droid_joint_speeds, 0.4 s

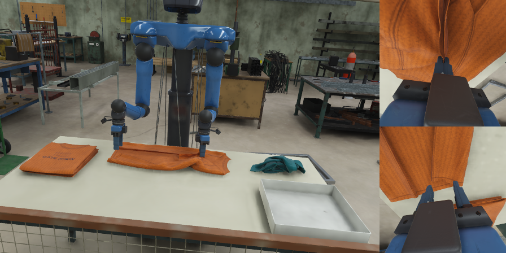R joints 11 0 116 1 -110 -101, 434 -280 75, 10 0 -99, 99 0 10, 51. L joints -6 -14 122 0 -103 -70, 362 186 35, 9 0 -100, -97 -24 -8, 4. Torso joints 690. Base. Camera 1822 178 736, -94 -5 -35, -7 100 6

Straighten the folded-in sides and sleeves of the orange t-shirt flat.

[0.00, 0.00, 0.00, 0.00, 0.00, 0.00, 0.46, 0.00, 0.00, 0.00, 0.00, 0.00, 0.00, 0.83, 0.000, 0.000, 0.000, 0.000]
